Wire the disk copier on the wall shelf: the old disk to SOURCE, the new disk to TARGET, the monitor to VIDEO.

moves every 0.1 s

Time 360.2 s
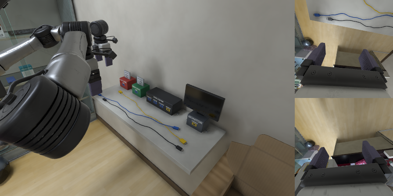C532 R452569381500600500569500428094e464537302 L442579475500600500569500428094e363547492

hold
B504500495
B515500481
B531500463
B544501447
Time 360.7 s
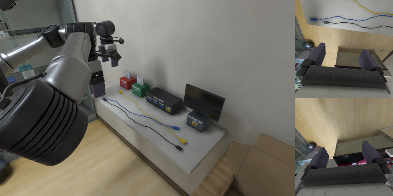C532 R457569378500600500564500423094e465537299 L455580473500600500564500423094e374547494

B553503437
B555505434
B553508437
B544509446
B532507460
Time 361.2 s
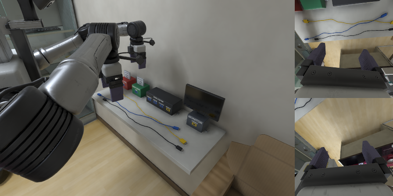C532 R473569373500600500547500412094e464537293 L490579467500600500547500412094e418547503

B514503479
hold
hold
hold
hold
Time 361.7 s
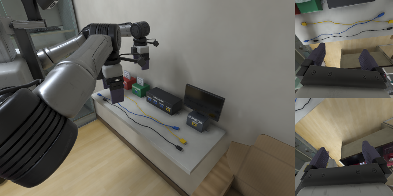C532 R475569371500600500544500410094e463537292 L495579464500600500543500410094e425547504

hold
hold
R503504503500503500460 L496503503500499500500
R509509507500506500460 L492505507500498500500
R517517513500510500460 L484511513500497500500
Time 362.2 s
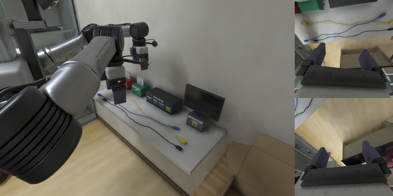C532 R476570372500600499540500408094e464537293 L493581465500600500545500411094e424547506

R525524518500512500500 L477516518500497500500
R531531523500513500500e517498523 L470520524500496500500
R535535526500514500500e519498527 L466522527500496500500
R537536528500514500460e521501530 L465523528500496500500
R538537528501514499460e522504532 L465524527500496501500
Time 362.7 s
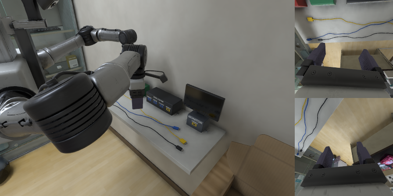C532 R493586384499600499517499401066e473537305 L478591477501600500550500414094e411552523

R538537528501514499467e521506534 L465524527500496501500
R538537527500514499500e521508536 L465524527500496500500
R538537528500513500500e521512537 L465524528500496500500
R538536528500513499500e520513539 L465523528499496501500
R538537528501514499500e518515540 L465523527500496501500
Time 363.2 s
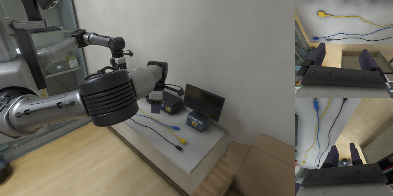C532 R514608400499600499490499400033e484542324 L458605493500600500557500418094e392559538

R538537528501514499500 L465523527500496500500
R538537528500514500500 L465524527500496500500
R537536528500514500500 L465524528500496501500e458512516
R536536527501514499500 L465524528500496500500e457511513
R534536525501514499500 L465523527500496500500
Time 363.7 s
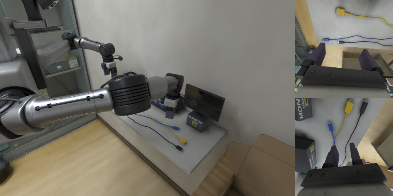C532 R533627414499600500465500406033e492554346 L440617508501600500563500423094e370566547

R529535522500514499500 L466522525500496501500
R524531518500514499500 L470520523500496500500
R518525513500513499500 L476517519500496500500
R512520509500511500500 L481513515500497500500
R507513505500508500500 L488508510500498500500
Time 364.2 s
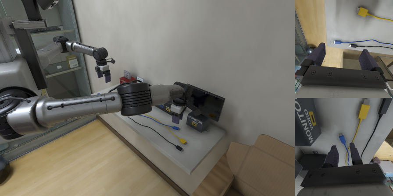C532 R543641422499600500445499416033e493568362 L426626518500600500568500427094e352572550

R503508502501506500500 L492505506
L497503502500499500500
L499501500
hold
R500500500
R500500500500500500497
R499500500499499500500
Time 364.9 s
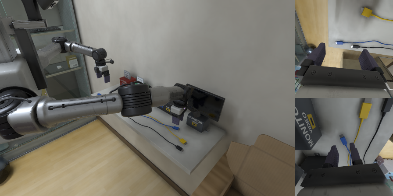C532 R543642422499600501442500418033e493569363 L425627519500600500569500427094e349573550

R497500502500497500500
R495500504500494500500
R494500504500493500500
R494502504500493500500
R496506503500493500500
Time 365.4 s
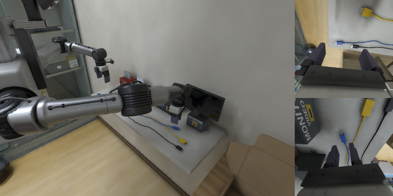C532 R541642424499600500450500413030e493569363 L425627519500600500569500427094e349573550

R497520501500493500500
R498532501500494500500e500516508
R499532500500496500500
R500523500500497500500
R501512499
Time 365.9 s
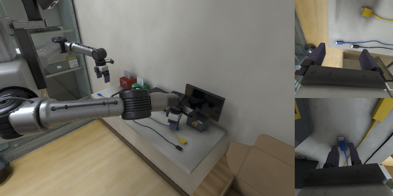C532 R540654424499600500458500409030e493576366 L425627519500600500569500427094e349573550

hold
R500500501
hold
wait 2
R500500500500500500470
hold
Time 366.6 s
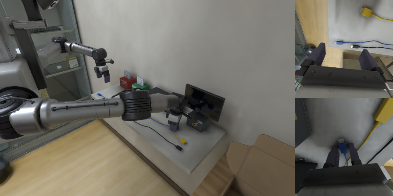C532 R540656424499600500459500409030e493577366 L425627519500600500569500427094e349573550

hold
hold
hold
hold
R500497500
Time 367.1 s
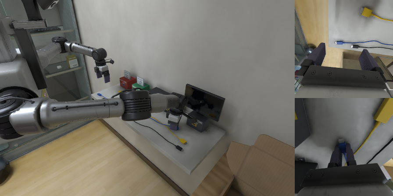C532 R540656424499600500459500409015e493577366 L425627519500600500569500427094e349573550

R500492500
R499486501500498499500
R496482505500494500500
R490483511500490500500
R483488519500485500500
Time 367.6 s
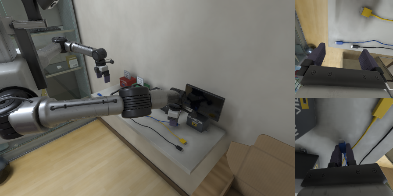C532 R538649426500600500466500406015e493572365 L425627519500600500569500427094e349573550

R476494525500482500500
R471497530500481500500
R469499532500482500500
R468500532500482500500
R467500532500481501500e494497519
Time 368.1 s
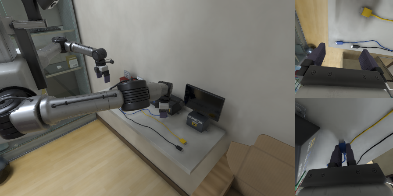C532 R526647440500600500495500400015e492570373 L425627519500600500569500427094e349573550

R467500532500481501500e493497521
R468500532500481500500e493499523
R469500532501481500500e492499523
R469500533501482500500e491501525
R470500533500482500500
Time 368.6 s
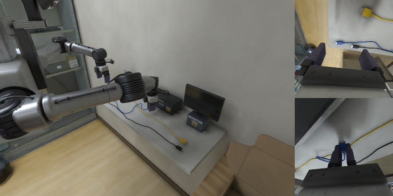C532 R509647456500600500530500405015e488569385 L425627519500600500569500427094e349573550

R472501534500481500500
R477502534500481500500
R484503530500482500500
R490504525500483500500
R496504519501487500500
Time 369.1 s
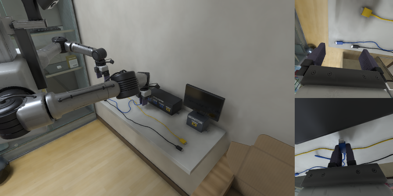C532 R496649474499600500562500422015e481574399 L425627519500600500569500427094e349573550

R500503513500491500500
R501501507500495500500
hold
hold
hold
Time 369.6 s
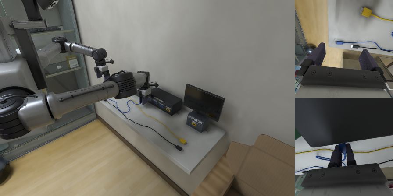C532 R496649478499600500569500427015e479577403 L425627519500600500569500427094e349573550

R503500502
R506500505
R507500506
R506500506
R506500506
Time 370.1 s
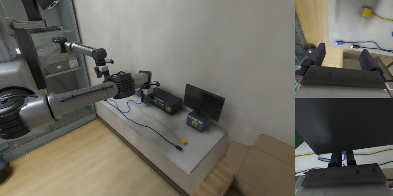C532 R499649480499600500569501427015e477579405 L425627519500600500569500427094e349573550

R506500506
R506500505
R505501504
R505501504
R505501504
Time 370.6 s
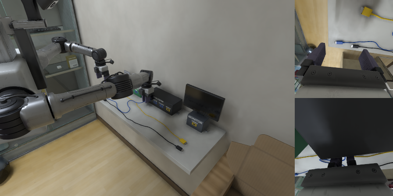C532 R501649482499600500569501427015e474581409 L424627518500600500569500427094e349573550

R505501504
hold
hold
R504501503
R505501504
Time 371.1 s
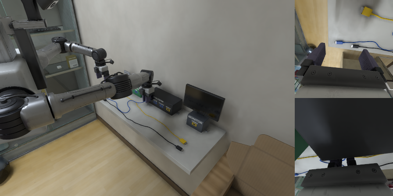C532 R502649483499600499569500427015e473582410 L424627518500600500569500427094e349573550

R506501505501500499500
hold
hold
hold
R504501503
R502501501
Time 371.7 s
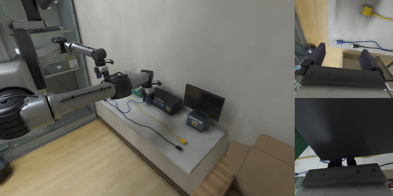C532 R502649483499600500569500428015e473582410 L424627518500600500569500427094e349573550

R500500500
R499500499
hold
L500500500
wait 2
R500500500500500500521 L500500500500500500460
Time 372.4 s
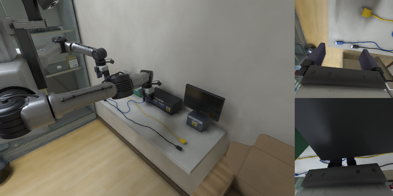C532 R502649483500600501569501427015e474581408 L425627519500600500569500428094e349573550

L500501500500500501460
L500500500500500500460
R500499500 L500500500500500500500
R500494499 L501501500500497500500
R499486498 L502502500500494500460
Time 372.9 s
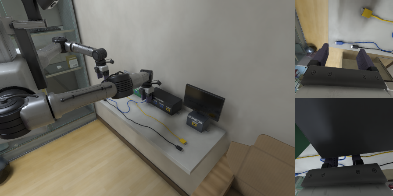C532 R501649483500600500569501427036e474580408 L425627519500600500570500429078e350573550

R499477494 L505503501500490500460
R499471488 L507503501500487500500
R498468476 L509505502500485500500
R497469465e521464461 L510506502500485500500
R498473455e521464453 L511506501500485500500e511498499
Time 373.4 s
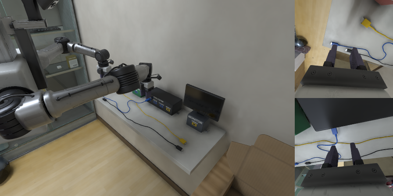C532 R500633471500600501569500427036e482567396 L429630520500600500586500449038e353574550

R499478449 L511506502500485500500
R500486446 L511505502500485500500
R501493446 L510506502500486500500
R502498446 L510506502500486500500
R504500446e507490451 L510506503500485500500
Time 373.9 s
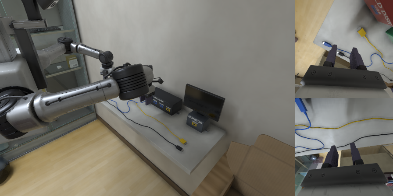C532 R501627443500600501569500427036e490555368 L435633521500600500596500473038e359574549

R505501447 L511506502500485500500
R505500447 L511506502501486500500
R505500447 L511505502501486500500
R506501447e497496451 L510506502500485500500e510499500
R507501447 L510506502500485500500
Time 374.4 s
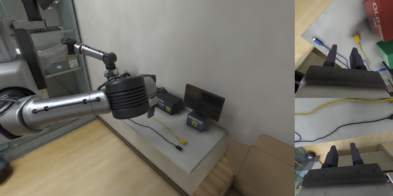C532 R504627416500600501569501427036e491553342 L440636522500600500600500500038e364575549

R507500448 L511505502500485500500
R507500447 L511506501500486500500
R507500447 L510506502500486500500
R506501447e486514451 L510506502500485500500
R506500448e483515451 L511505502500485499500
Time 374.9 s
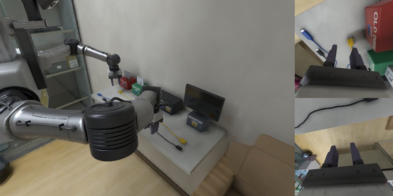C532 R507627388500600501569501427036e485556315 L446639523500600500596500527038e369576548

R506500448499500500500 L510506502500485499500
R506500448 L509506502500486500500
R505501451 L508505502500486500500
R505501455e478517465 L507505502500485500500
R504500463e481517472 L505504502501486500500
